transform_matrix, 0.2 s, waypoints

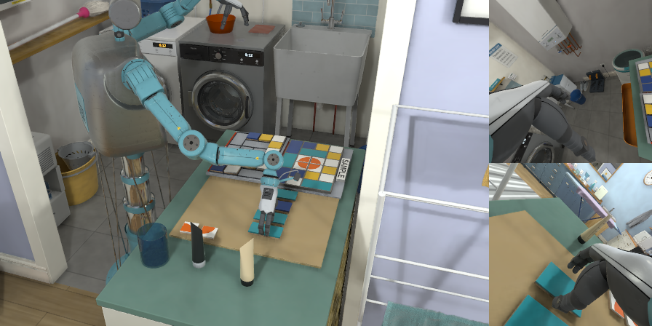R 279 -727 44, 0 0 -100, -70 -71 0, 63, tips 15 7 124, 21 86 126, 4 85 126. L 538 62 497, 0 0 -100, -100 0 0, 96, tips 15 12 123, 21 -106 124, 4 -106 125. Base. Camera -360 -1849 1084, 38 77 -52, 89 -45 -1
right matrix: 0.713 -0.701 0.001 0.279 -0.701 -0.713 0.004 -0.727 -0.002 -0.004 -1.000 0.044; gripper: 0.063; thumb: 0.015 0.007 0.124; index: 0.021 0.086 0.126; middle: 0.004 0.085 0.126
left matrix: 0.001 -1.000 0.000 0.538 -1.000 -0.001 0.000 0.062 0.000 0.000 -1.000 0.497; gripper: 0.096; thumb: 0.015 0.012 0.123; index: 0.021 -0.106 0.124; middle: 0.004 -0.106 0.125
base: 0.000 0.000 0.000

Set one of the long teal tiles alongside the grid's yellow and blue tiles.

right matrix: 0.713 -0.701 -0.001 0.279 -0.701 -0.713 0.001 -0.727 -0.002 0.000 -1.000 0.043; gripper: 0.064; index: 0.021 0.085 0.126
left matrix: 0.000 -1.000 0.000 0.538 -1.000 0.000 0.000 0.062 0.000 0.000 -1.000 0.497
